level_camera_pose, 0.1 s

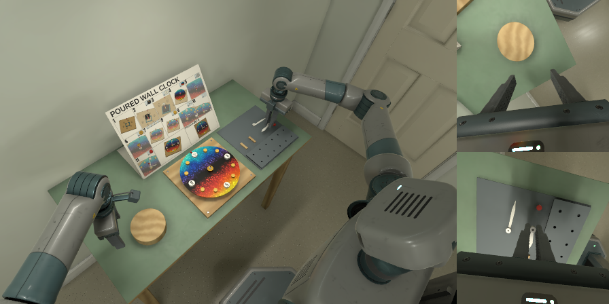R 263 944 849, 0 100 0, 76 0 -65, 13. L -259 825 290, 0 100 0, 36 0 -93, 80. Base. Camera 980, 7 81 58, 100 -8 0
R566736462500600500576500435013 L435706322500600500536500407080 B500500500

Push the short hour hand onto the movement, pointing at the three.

R559732456500600499592500460000
